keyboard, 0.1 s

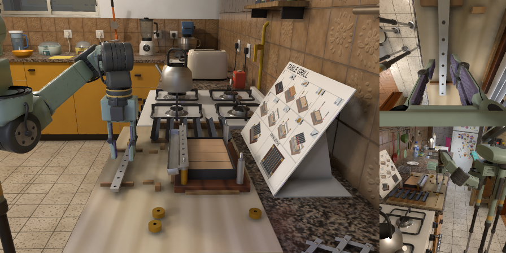R -172 341 748, 0 100 0, 100 0 3, 34. Base. Camera 401, 0 34 94, 100 -1 0

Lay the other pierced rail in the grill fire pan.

> f8
